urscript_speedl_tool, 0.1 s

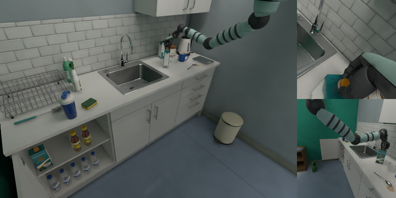R 223 533 1635, 0 100 0, -78 0 63, 19, tips 16 30 124, 22 63 125, 5 65 125, -12 59 122, -31 60 109. Base. Camera 1654, 3 59 81, 100 -5 0

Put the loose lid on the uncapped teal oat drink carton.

speedl(in_tool([0.004, 0.005, 0.006, 0.00, 0.00, 0.00]), a=5)
rq_move(245)
set_thumb([0.000, 0.000, 0.000])
set_index([0.000, 0.000, 0.000])
set_middle([0.000, 0.000, 0.000])
set_ring([0.000, 0.000, 0.000])
set_little([0.000, 0.000, 0.000])
set_base([0.000, 0.000, 0.00])
